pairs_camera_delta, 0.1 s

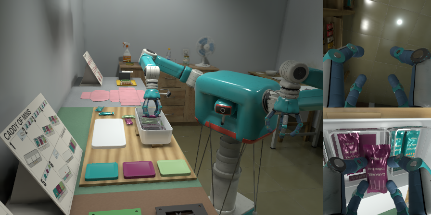R -50 36 1332, 0 100 -5, -56 -4 -83, 45, tips 0 -29 122, 29 0 122, 0 30 123, -30 0 122. L 423 84 931, -5 95 30, 36 -26 89, 57, tips 0 35 123, 35 0 123, 0 -35 123, -35 0 123. Base. Camera 1323, 5 -95 -30

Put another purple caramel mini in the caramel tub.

R: position x=+4 y=+10 z=+1 rotation rx=-0.5 ry=+0.2 rz=-0.2 grip=-15 thumb thumb_x=+0 thumb_y=+6 thumb_z=-2 index index_x=-10 index_y=+0 index_z=-3 middle middle_x=+0 middle_y=-11 middle_z=-3 ring ring_x=+11 ring_y=+0 ring_z=-3 | L: position x=+0 y=+0 z=+0 grip=-1 thumb thumb_x=+0 thumb_y=-1 thumb_z=+0 index index_x=+0 index_y=+0 index_z=+0 middle middle_x=+0 middle_y=+0 middle_z=+1 ring ring_x=+0 ring_y=+0 ring_z=+0 | base forward=+0 left=+0 turn_left=+0.0
